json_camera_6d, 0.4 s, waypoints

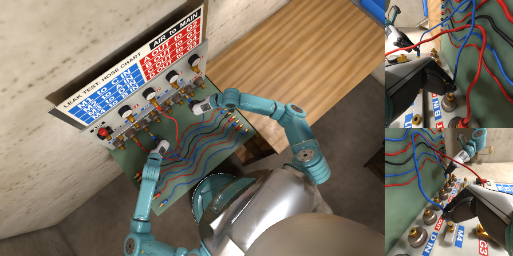R 0 -117 1139, -43 -35 83, -78 60 -15, 0, tips 14 38 125, 18 54 126, 7 45 63. L -179 64 1187, -47 -33 82, -75 64 -17, 0, tips 15 -38 125, 16 -55 127, 6 -45 63. Base. Camera 2104, 0 -25 -97
{"right": {"position": [0.000, -0.117, 1.139], "rotation": [0.446, 0.718, 0.535, -0.784, 0.601, -0.154], "gripper": 0.000, "thumb": [0.014, 0.038, 0.125], "index": [0.018, 0.054, 0.126], "middle": [0.007, 0.045, 0.063]}, "left": {"position": [-0.179, 0.064, 1.187], "rotation": [0.472, 0.688, 0.551, -0.746, 0.645, -0.166], "gripper": 0.000, "thumb": [0.015, -0.038, 0.125], "index": [0.016, -0.055, 0.127], "middle": [0.006, -0.045, 0.063]}, "base": [0.000, 0.000, 0.000]}

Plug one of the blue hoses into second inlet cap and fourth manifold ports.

{"right": {"position": [-0.004, -0.123, 1.140], "rotation": [0.446, 0.718, 0.535, -0.784, 0.601, -0.154], "gripper": 0.000, "thumb": [0.016, 0.052, 0.121], "index": [0.019, 0.040, 0.121], "middle": [0.007, 0.045, 0.063]}, "left": {"position": [-0.184, 0.058, 1.188], "rotation": [0.471, 0.688, 0.551, -0.746, 0.644, -0.166], "gripper": 0.000, "thumb": [0.018, -0.064, 0.114], "index": [0.021, -0.028, 0.114], "middle": [0.006, -0.045, 0.063]}, "base": [0.000, 0.000, 0.000]}
